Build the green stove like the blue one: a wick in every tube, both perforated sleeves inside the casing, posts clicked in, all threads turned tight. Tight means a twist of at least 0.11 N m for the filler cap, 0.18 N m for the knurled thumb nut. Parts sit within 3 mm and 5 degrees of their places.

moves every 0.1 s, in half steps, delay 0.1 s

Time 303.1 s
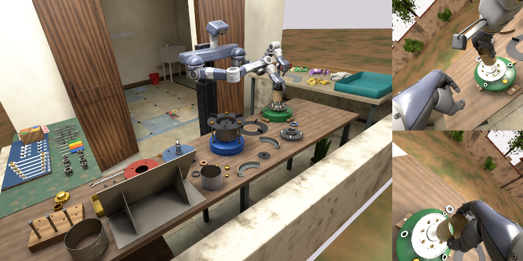C527 R644639651500600500556501417058t515509624i523582626m506583625r490543556l478542551e558596639 L662618696500600500455500589010t515471625i515436625m507457574r490460566l479461560e639622771

Re508494510
R496498499
hold
R498498501
R498498501500502500500
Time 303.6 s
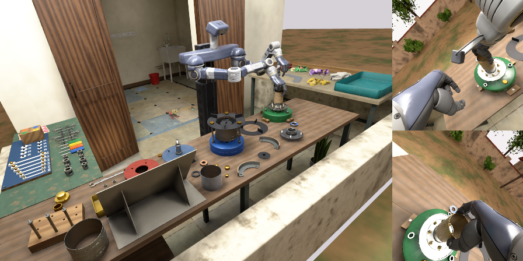C527 R645641652500600500556500417058t515509624i523582626m506583625r490543556l478542551e558595640 L662618696500600500455500589010t515471625i515436625m507457574r490460566l479461560e639623771

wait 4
R496498501 L496498501
hold
L496498501
hold
hold
R492510498501500498500
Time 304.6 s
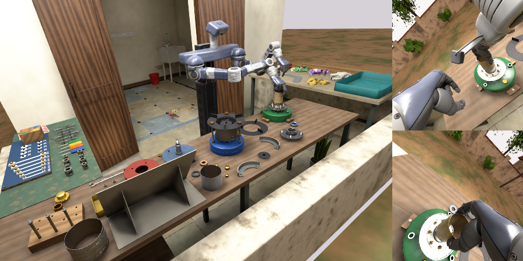C527 R645641652500600500555500417058t515509624i523582626m506583625r490543556l478542551e558595640 L662618696500600500455500589010t515471625i515436625m507457574r490460566l479461560e639623771

R490522497501500496500
R492528500501500496500e496512493
R495528503e498510499
R497524503e498510501
R498516501
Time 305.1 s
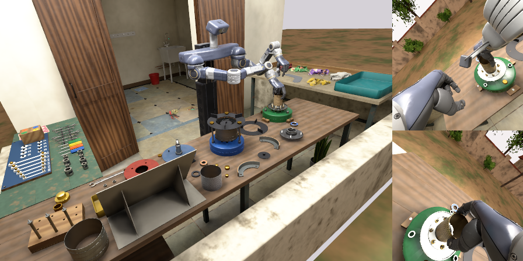C527 R644649652502600501555500417058t515509624i523582626m506583625r490543556l478542551e557598638 L662618696500600500455500589010t515471625i515436625m507457574r490460566l479461560e638622771

R496508499
R496504499
R496502499
R496502499
R496504499
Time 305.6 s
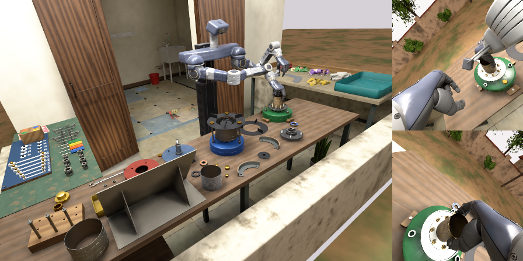C527 R644651652502600501555500417058t515509624i523582626m506583625r490543556l478542551e557600638 L662618696500600500455500589010t515471625i515436625m507457574r490460566l479461560e638622771

R498506499
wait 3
Rt501512499i499494499m501495499
Rt500504500i500498500m500498500
R496502501t500499500i500501500m500501500
Rt500498500i500502500m500502500
